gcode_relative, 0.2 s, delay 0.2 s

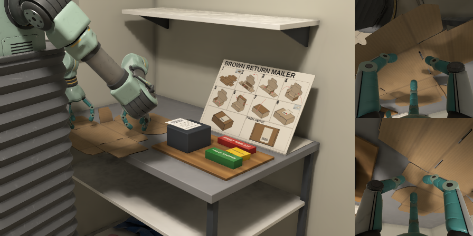R 503 -150 60, 15 7 -99, 26 96 11, 44, tips 0 -30 146, 26 15 147, -26 15 146. L 442 104 48, 14 -4 -99, 27 96 0, 73, tips 0 36 146, 41 -24 147, -43 -25 147. Base. Camera -725 -1074 592, 81 50 -31, 52 -85 1

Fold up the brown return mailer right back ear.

T1 G91 G1 X0.0 Y0.0 Z0.0 A0.0 B0.0 C0.0 S44.3
T2 G91 G1 X0.0 Y0.0 Z0.0 A0.0 B0.0 C0.0 S47.7
T2 M100 (thumb) 0.0 -1.6 -0.6
T2 M100 (index) -1.5 0.8 -0.4
T2 M100 (middle) 3.3 1.6 0.0
